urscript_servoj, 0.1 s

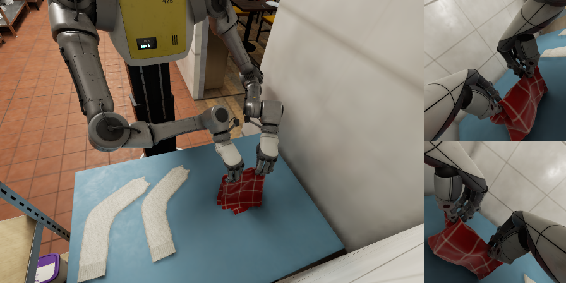R joints 55 14 -87 96 4 -89 103, 591 96 1000, 22 -1 -97, 97 -4 22, 0, tips 17 39 135, 24 55 135, 7 54 137, -11 51 132. L joints 13 35 -27 114 30 -55 10, 609 204 1001, 19 -12 -97, -83 51 -23, 0, tips 18 -45 134, 25 -63 135, 6 -58 138, -11 -54 132. Torso joints 930. Base. Camera 872 -219 1642, -54 38 -75, 48 87 10
servoj([0.9548, 0.2484, -1.5237, 1.6698, 0.0672, -1.5600, 1.7919]) # right
rq_move(255) # right
set_thumb([0.017, 0.039, 0.135]) # right
set_index([0.024, 0.055, 0.135]) # right
set_middle([0.007, 0.054, 0.137]) # right
set_ring([-0.011, 0.051, 0.132]) # right
servoj([0.2186, 0.6041, -0.4758, 1.9812, 0.5243, -0.9598, 0.1679]) # left
rq_move(255) # left
set_thumb([0.018, -0.045, 0.134]) # left
set_index([0.025, -0.063, 0.135]) # left
set_middle([0.006, -0.058, 0.138]) # left
set_ring([-0.011, -0.054, 0.132]) # left
set_torso([0.930])
set_base([0.000, 0.000, 0.0000])

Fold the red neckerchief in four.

servoj([0.9053, 0.2228, -1.5479, 1.6998, 0.0828, -1.5979, 1.8108]) # right
set_thumb([0.019, 0.059, 0.128]) # right
set_index([0.023, 0.046, 0.132]) # right
set_middle([0.006, 0.047, 0.133]) # right
set_ring([-0.011, 0.051, 0.131]) # right
servoj([0.1434, 0.6177, -0.4980, 2.0318, 0.4922, -0.9933, 0.1768]) # left
set_thumb([0.020, -0.062, 0.128]) # left
set_index([0.024, -0.056, 0.132]) # left
set_middle([0.006, -0.048, 0.132]) # left
set_base([0.000, 0.000, -0.0003])
